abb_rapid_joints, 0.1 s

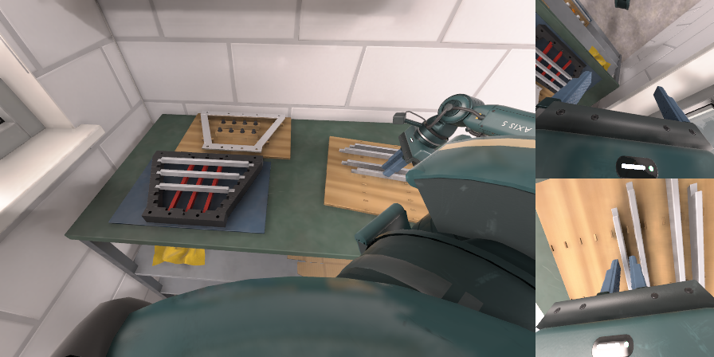R joints 94 118 -106 98 -75 69 -66, 248 -584 43, 26 22 -94, 66 -75 1, 17. L joints 134 48 -108 105 122 -98 55, 399 213 311, 0 0 -100, 0 100 0, 110. Torso joints 392. Base. Head -35 47. Camera 95 -46 469, 56 -39 -73, -57 -82 0
T_ROB_R: MoveAbsJ [94.0,117.6,-105.9,97.6,-75.3,68.6,-65.9], vmax, fine, tool0;
T_ROB_R: g_MoveTo 17.4;
T_ROB_L: MoveAbsJ [134.2,47.7,-108.0,105.0,121.9,-97.9,54.8], vmax, fine, tool0;
T_ROB_L: g_MoveTo 110.0;
Set_torso [391.6];
Set_base [0.0,0.0,0.0];
Set_head [-35.0,47.0];

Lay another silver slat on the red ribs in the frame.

T_ROB_R: MoveAbsJ [93.8,117.1,-107.9,97.0,-75.2,66.3,-66.4], vmax, fine, tool0;
T_ROB_R: g_MoveTo 16.9;
